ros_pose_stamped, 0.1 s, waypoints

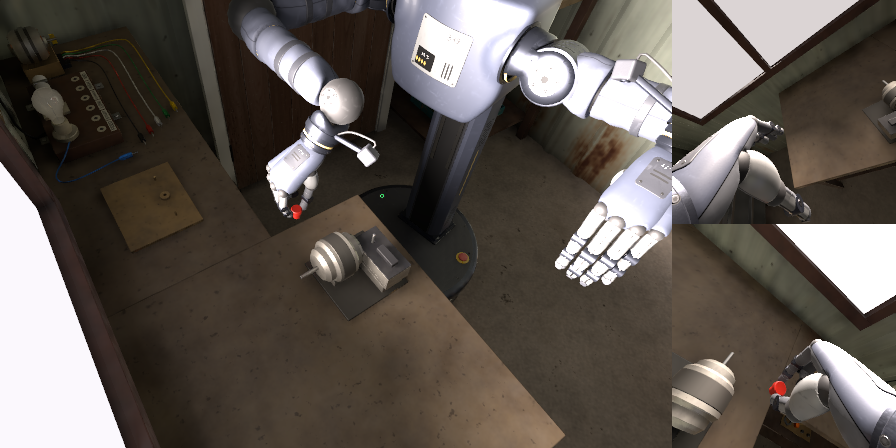R 561 33 966, -1 0 -100, 99 -17 -1, 8, tips 15 29 125, 15 60 126, 7 45 64, -10 42 58, -22 41 52. L 415 448 1171, 0 0 -100, -100 0 0, 96, tips 15 12 123, 21 -106 124, 4 -106 125, -13 -107 122, -28 -104 102. Base. Camera 904 433 1652, -44 -38 -81, -71 71 5
right_pose: {position: {x: 0.5609, y: 0.0325, z: 0.9661}, orientation: {x: -0.764, y: -0.645, z: 0.004, w: 0.003}}
right_gripper: {position: 0.0082}
right_thumb: {thumb_x: 0.0151, thumb_y: 0.0294, thumb_z: 0.1247}
right_index: {index_x: 0.0154, index_y: 0.0604, index_z: 0.1256}
right_middle: {middle_x: 0.0068, middle_y: 0.0447, middle_z: 0.0642}
right_ring: {ring_x: -0.0100, ring_y: 0.0415, ring_z: 0.0577}
right_little: {little_x: -0.0218, little_y: 0.0412, little_z: 0.0523}
left_pose: {position: {x: 0.4149, y: 0.4477, z: 1.1711}, orientation: {x: 0.707, y: -0.707, z: 0.000, w: 0.000}}
left_gripper: {position: 0.0960}
left_thumb: {thumb_x: 0.0150, thumb_y: 0.0120, thumb_z: 0.1231}
left_index: {index_x: 0.0211, index_y: -0.1056, index_z: 0.1242}
left_middle: {middle_x: 0.0040, middle_y: -0.1062, middle_z: 0.1253}
left_ring: {ring_x: -0.0126, ring_y: -0.1069, ring_z: 0.1215}
left_little: {little_x: -0.0282, little_y: -0.1044, little_z: 0.1022}
base: {forward: 0.0000, left: 0.0000, turn_left: 0.000}

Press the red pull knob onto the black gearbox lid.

right_pose: {position: {x: 0.5075, y: 0.1096, z: 0.9657}, orientation: {x: -0.767, y: -0.641, z: 0.000, w: -0.001}}
right_gripper: {position: 0.0000}
right_thumb: {thumb_x: 0.0154, thumb_y: 0.0385, thumb_z: 0.1226}
right_index: {index_x: 0.0167, index_y: 0.0523, index_z: 0.1237}
right_middle: {middle_x: 0.0067, middle_y: 0.0447, middle_z: 0.0641}
right_ring: {ring_x: -0.0095, ring_y: 0.0401, ring_z: 0.0588}
right_little: {little_x: -0.0211, little_y: 0.0403, little_z: 0.0529}
left_pose: {position: {x: 0.4139, y: 0.4482, z: 1.1699}, orientation: {x: 0.707, y: -0.707, z: 0.000, w: 0.000}}
